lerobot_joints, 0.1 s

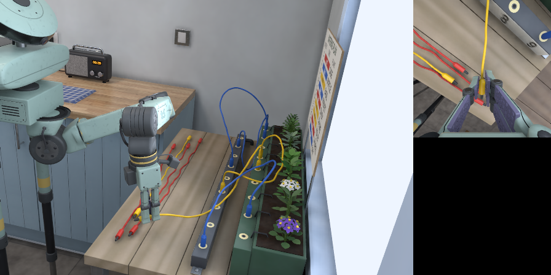R joints -19 111 73 99 -108 -103 61, 634 -264 59, 11 2 -99, 57 -82 4, 11. Torso joints 572. Base. Camera 849 -1046 628, -11 91 -40, 98 16 10
{"j1.pos": -19.0, "j2.pos": 111.4, "j3.pos": 72.7, "j4.pos": 99.1, "j5.pos": -107.6, "j6.pos": -103.3, "j7.pos": 60.9, "grip.pos": 9, "t1.pos": 572.2, "forward.pos": 0.0, "left.pos": 0.0, "turn_left.pos": 0.0}

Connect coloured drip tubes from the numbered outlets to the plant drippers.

{"j1.pos": -26.1, "j2.pos": 114.6, "j3.pos": 69.0, "j4.pos": 104.5, "j5.pos": -103.3, "j6.pos": -104.0, "j7.pos": 66.4, "grip.pos": 0, "t1.pos": 572.3, "forward.pos": 0.0, "left.pos": 0.0, "turn_left.pos": 0.0}
